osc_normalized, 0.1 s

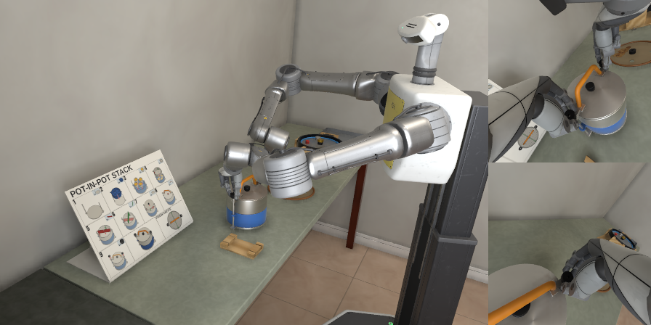R 540 -171 148, 14 2 -99, 15 -99 0, 18, tips 16 32 134, 26 67 135, 7 67 135, -11 43 65. L 616 -12 147, -12 -7 -99, -51 86 0, 17, tips 16 -33 134, 26 -64 135, 6 -69 136, -11 -44 65. Base. Camera 439 1290 822, 10 -92 -39, -99 -13 4

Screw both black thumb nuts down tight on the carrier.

[-0.002, 0.000, 0.001, 0.000, 0.000, 0.000, 0.62, 0.000, 0.000, 0.000, 0.000, 0.000, 0.000, -0.008, 0.007, 0.000, 0.000, 0.000, 0.000, -0.003, 0.001, 0.008, -0.005, -0.001, -0.014, 0.65, 0.000, 0.000, 0.000, 0.000, 0.000, 0.000, 0.000, 0.000, 0.000, 0.000, 0.000, 0.000, 0.000, 0.000, 0.000]
